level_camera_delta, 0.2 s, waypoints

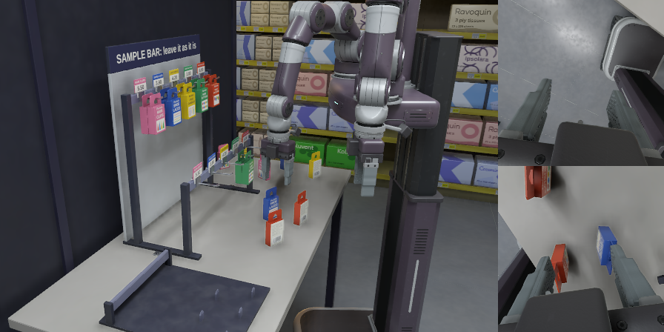R 90 512 1284, -1 100 1, -85 -1 52, 66. L 278 411 989, 0 100 0, 1 0 100, 66. Base. Camera 1480, 0 35 94, 100 -1 0

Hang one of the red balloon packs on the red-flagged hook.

R490508472500454500500 L500500500 B500500500
